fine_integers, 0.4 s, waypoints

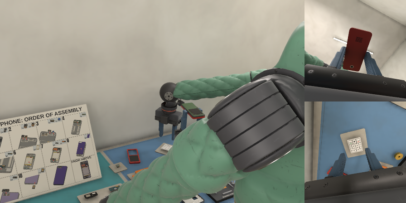R 794 -399 76, 0 0 -100, -97 -25 0, 50. L 560 -248 323, 0 0 100, 46 89 0, 48. Base. Camera -190 804 942, 61 -68 -41, -73 -68 4
79421,-39923,7600,24843,-19200,-65,5048,56030,-24777,32292,5,-8,-4826,4755,0,0,0

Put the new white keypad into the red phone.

79396,-40141,2323,24857,-19218,1,5048,56091,-24753,32289,-2,-3,-4826,3752,3,1,2
